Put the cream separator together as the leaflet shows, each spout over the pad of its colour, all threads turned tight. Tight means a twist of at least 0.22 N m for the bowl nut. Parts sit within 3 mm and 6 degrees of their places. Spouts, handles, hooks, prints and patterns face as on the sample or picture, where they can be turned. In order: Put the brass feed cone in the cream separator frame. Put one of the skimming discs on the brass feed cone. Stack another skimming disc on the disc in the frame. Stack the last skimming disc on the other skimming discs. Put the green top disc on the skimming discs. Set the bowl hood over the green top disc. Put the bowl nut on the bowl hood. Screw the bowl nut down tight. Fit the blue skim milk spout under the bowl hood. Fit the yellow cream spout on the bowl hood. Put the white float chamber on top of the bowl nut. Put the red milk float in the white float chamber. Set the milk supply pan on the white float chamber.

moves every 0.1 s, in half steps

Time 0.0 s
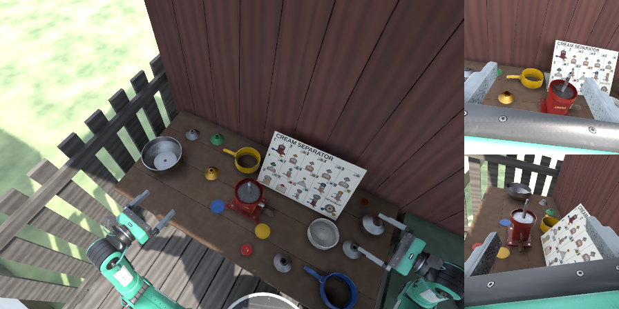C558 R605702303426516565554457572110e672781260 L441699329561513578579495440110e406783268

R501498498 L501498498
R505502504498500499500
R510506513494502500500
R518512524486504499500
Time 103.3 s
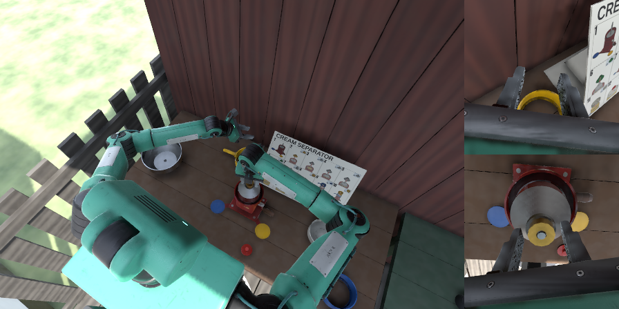C558 R517747365500600499597500474048e587694305 L522748433578557525531500405043e390709391

R500490496504500500500
R499478493510500497500
R501470492517500496500
R504470489521500496500
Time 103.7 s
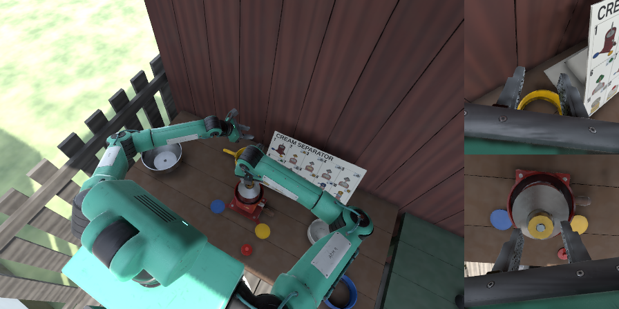C558 R517742364502600508597500474048e588693304 L522748433578557525531500405043e390709391

R514476482521500496500
R526486472517498494500
R544502455515496495500
R560516442512496498497
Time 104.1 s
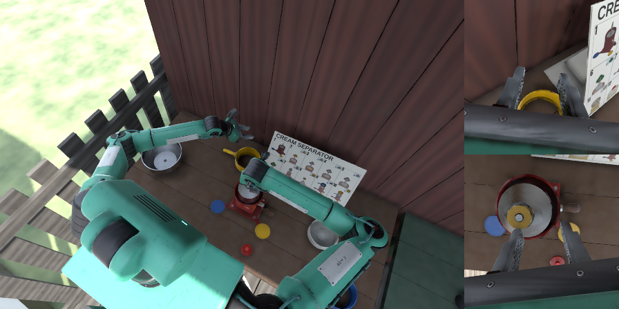C558 R524741357505598521597500476047e596691295 L522748433578557525531500405043e390709391

R572526432512496498500
R576530427514494497500
R578532428517494496500
R578532428517494496500e545490365
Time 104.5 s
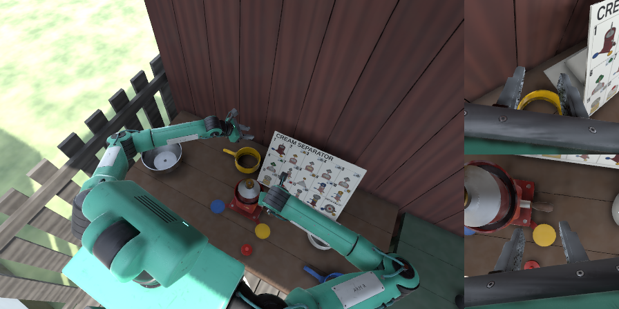C558 R541748342506594533598501480045e608693270 L522748433578557525531500405043e390709391

R576532427517494496500e534486361
R572530432517496496497e524482363
R563526439514496497500
R550520451510496497500
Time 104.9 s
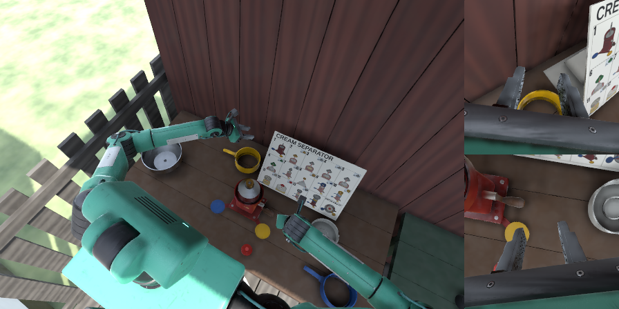C558 R556754327507590543599500483042e613688240 L522747433578557525531500405043e390709391

R533514466507498499500
R518508481
R507504492
hold
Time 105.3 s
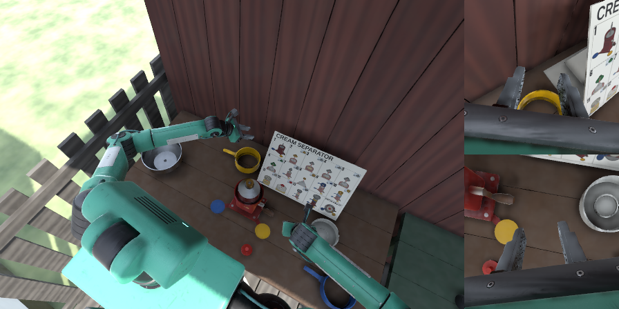C558 R560755324507589546599500484042e613686230 L522748433578557525531500405043e390709391

hold
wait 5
R496498499
Re493524491
Re487542480
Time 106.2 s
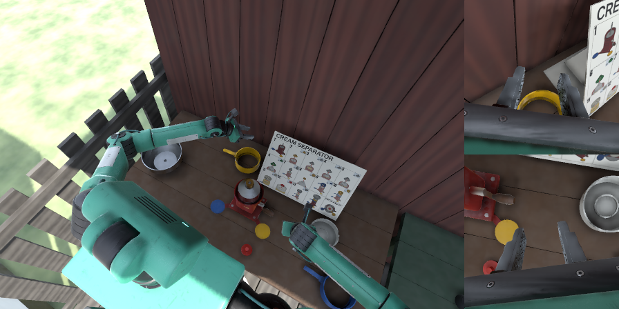C558 R559755324507589546599500484042e613688229 L522748433578557525531500405043e390709391

Re483548478
Re484544481
Re481544482
Re480546481
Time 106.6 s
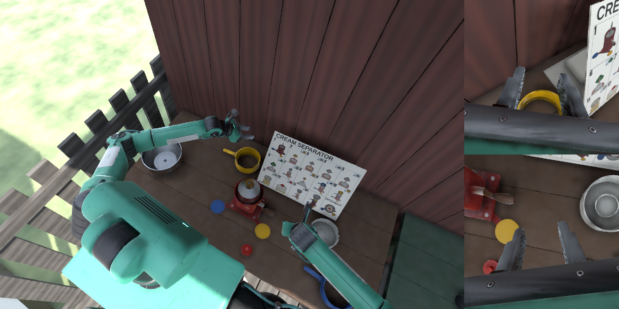C558 R559755324507589545599500484042e609698224 L522748433578557525531500405043e390709391

Re477548482
R499500497500500500500e473550481
Re471552482
Re467554485
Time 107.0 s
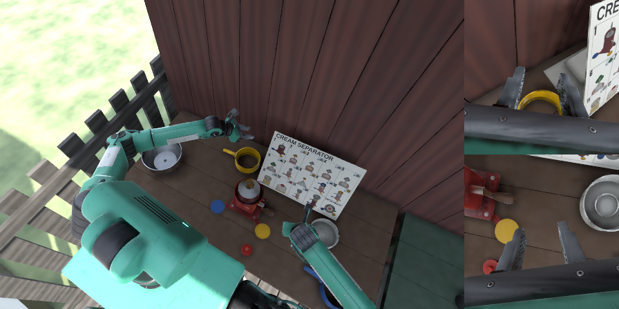C558 R559755324507589545599500484042e603708220 L522748433578557525531500405043e390709391

R496498499500500500500e463558485
R496498499e457560485
Re451564487
R499500497e446566489
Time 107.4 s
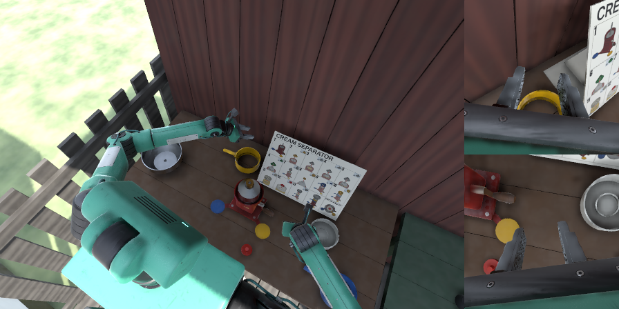C558 R559755324507589546599500485042e594721216 L522748433578557525531500405043e390709391

Re441568492
R498500499500500500500e433568495
R496500499e426568501
Re422568506
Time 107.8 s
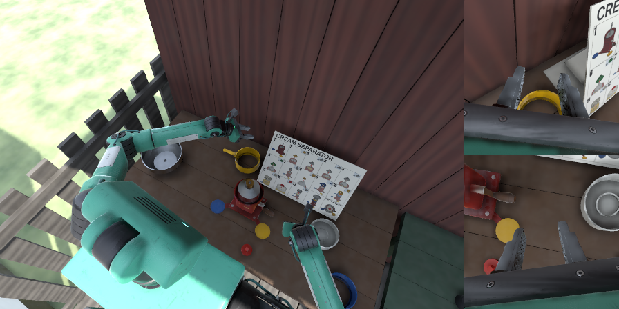C558 R559755324507589546599501485042e579735215 L522747433578557525531500405043e390709391

Re416566510
R499498497500500500500e412562515
Re410556520
R496500499e408552526
